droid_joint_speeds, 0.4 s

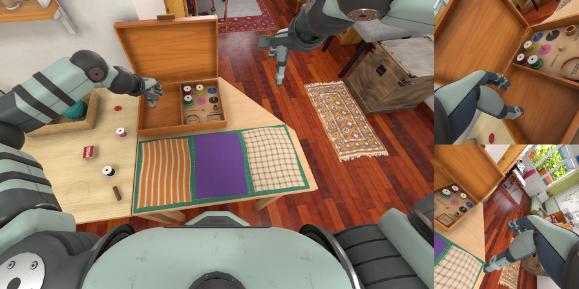R joints 151 31 58 112 65 -12 -12, 489 -145 1067, 0 0 -100, 100 0 0, 81, tips 13 -10 103, 18 89 104, 3 90 105, -11 90 102. L joints 90 51 94 97 63 21 -59, 576 230 859, 0 0 -100, -99 15 0, 49, tips 13 -9 105, 20 -70 106, 5 -71 106, -8 -34 55. Torso joints 650. Base. Head 0 62. Camera 119 1 1364, 47 0 -89, 0 -100 0

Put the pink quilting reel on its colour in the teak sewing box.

[0.01, 0.00, 0.00, -0.01, 0.00, -0.01, -0.01, 0.00, 0.000, 0.000, 0.000, 0.000, 0.000, 0.000, 0.000, 0.000, 0.000, 0.000, 0.000, 0.000, -0.05, 0.49, 0.08, 0.41, 0.24, 0.20, 0.45, 0.38, 0.000, 0.000, 0.000, 0.000, 0.000, 0.000, 0.000, 0.000, 0.000, 0.000, 0.000, 0.000, -0.005, 0.000, 0.000, 0.000, 0.00, 0.00]
